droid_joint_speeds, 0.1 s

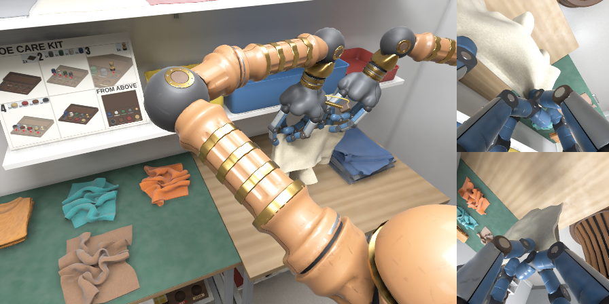R joints 49 97 -77 115 105 -74 -116, 630 -74 397, 10 41 -91, -99 -3 -12, 1, tips 0 -9 177, -21 0 142, -6 12 177, -47 0 179. L joints 33 109 -85 109 103 -96 85, 623 85 395, 9 16 -98, -98 -15 -11, 5, tips 0 3 174, -21 0 142, 5 -22 179, -47 0 179. Torso joints 346. Base. Camera 25 507 920, 72 -27 -64, -35 -94 1

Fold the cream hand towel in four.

[0.01, -0.02, 0.01, 0.02, -0.01, -0.01, 0.01, 1.00, 0.000, 0.000, 0.000, 0.000, 0.000, 0.000, 0.000, 0.000, 0.000, 0.000, 0.000, 0.000, -0.02, 0.00, -0.03, 0.00, -0.01, 0.02, 0.01, 1.00, 0.000, 0.000, 0.000, 0.000, 0.000, 0.000, 0.000, 0.000, 0.000, 0.000, 0.000, 0.000, 0.081, 0.000, 0.000, 0.00]
